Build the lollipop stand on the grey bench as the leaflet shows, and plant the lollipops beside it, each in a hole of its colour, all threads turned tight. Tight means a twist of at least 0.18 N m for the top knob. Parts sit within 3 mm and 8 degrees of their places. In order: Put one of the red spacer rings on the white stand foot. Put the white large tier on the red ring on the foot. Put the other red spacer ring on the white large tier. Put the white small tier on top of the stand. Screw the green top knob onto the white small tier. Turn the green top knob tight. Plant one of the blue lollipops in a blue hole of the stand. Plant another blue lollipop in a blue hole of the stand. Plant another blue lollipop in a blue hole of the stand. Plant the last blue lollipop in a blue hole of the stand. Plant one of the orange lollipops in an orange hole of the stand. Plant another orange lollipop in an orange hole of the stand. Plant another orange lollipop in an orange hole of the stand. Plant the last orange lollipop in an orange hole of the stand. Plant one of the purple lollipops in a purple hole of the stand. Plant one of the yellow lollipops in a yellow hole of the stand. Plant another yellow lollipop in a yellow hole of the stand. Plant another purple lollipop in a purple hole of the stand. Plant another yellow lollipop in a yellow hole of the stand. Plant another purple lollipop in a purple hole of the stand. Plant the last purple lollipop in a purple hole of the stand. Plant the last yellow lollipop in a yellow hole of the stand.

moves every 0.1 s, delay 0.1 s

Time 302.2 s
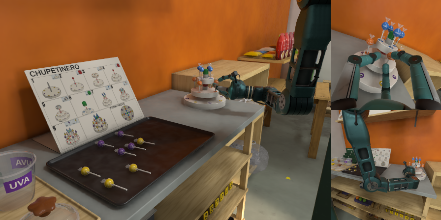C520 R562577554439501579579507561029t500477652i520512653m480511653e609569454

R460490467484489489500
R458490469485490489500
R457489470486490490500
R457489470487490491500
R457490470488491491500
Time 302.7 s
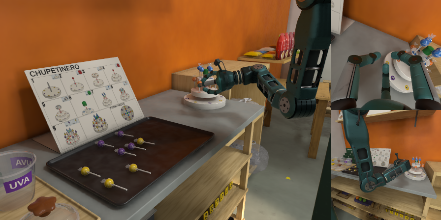C520 R543573537430533563569510572029t500477652i520512653m480511653e607569451

R456490470488492491500
R456490470488492491500
R457490469488493491500
R457490469488494490500
R457490469488495490500
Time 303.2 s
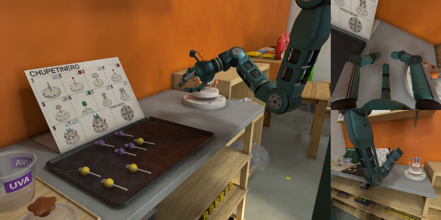C520 R517568519430560540559516579029t500477652i520512653m480511653e599567461

R457489468489495491500
R457489467489496491500
R458489466489497490500
R459488466489497489500
R460488466490497489500
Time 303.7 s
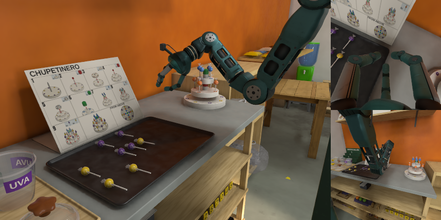C520 R494563501441578521557522579029t500477652i520512653m480511653e579561469

R461487466490498489500
R461487465490499489500
R461486464491499489500
R462486464491499490500
R462486464491499490500
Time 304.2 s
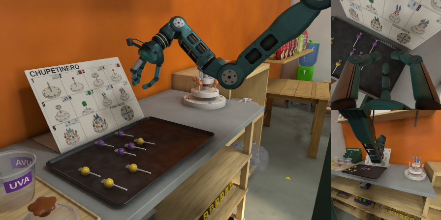C520 R473557481460591504560523577029t500477652i520512653m480511653e555546470

R463486463491499490500
R463485463491500490500
R465486465492501491500
R468487467492501492500
R474489472494501494500
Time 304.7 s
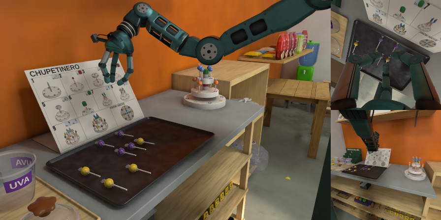C520 R453549461479597488564523573029t500477652i520512653m480511653e535524465

R483492481496501497500
R491496490
R497498497
R499499501499500501500
R500500501499500500500
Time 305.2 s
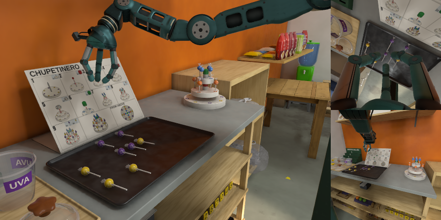C520 R445546451485597482566523571029t500477652i520512653m480511653e528510462

hold
hold
R500501500
R500505500e500505500
R501511501e500512500
